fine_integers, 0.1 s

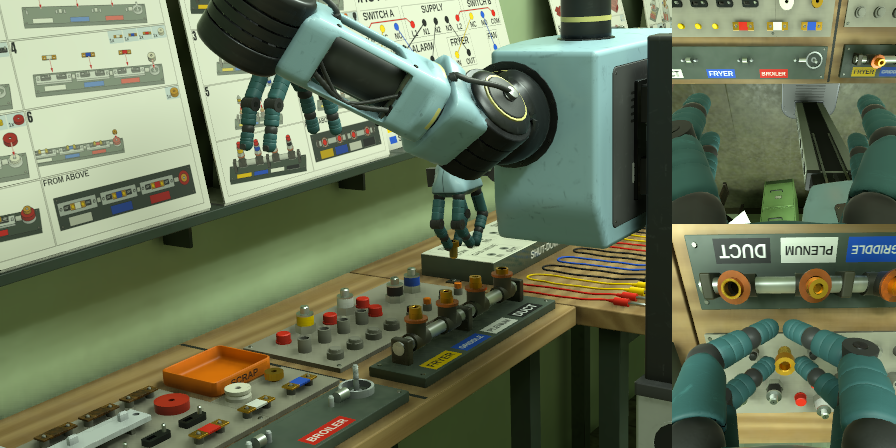R 401 -270 133, -9 0 -100, -1 100 1, 2, tips 19 -12 129, 19 7 128, -19 16 130, -19 -15 130. L 359 202 388, 0 0 -100, 0 -100 0, 112, tips 19 66 131, 19 -66 131, -19 -66 131, -19 66 131. Base. Camera -544 1279 597, 60 -77 -23, -79 -60 -5
40101,-27042,13326,134,-30525,-75,236,1874,-1157,12896,1857,699,12761,-1857,1607,13045,-1857,-1468,13037,35885,20188,38835,31398,29,-47,11170,1856,6611,13104,1857,-6606,13105,-1857,-6606,13105,-1857,6615,13101,0,0,0

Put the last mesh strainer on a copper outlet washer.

35894,-30962,12818,152,-30390,-10,163,1875,-1173,12864,1857,740,12778,-1857,793,12797,-1857,-627,12755,35879,20188,38842,31410,28,-14,11170,1856,6611,13104,1857,-6606,13105,-1857,-6606,13105,-1857,6615,13101,-1,4,4
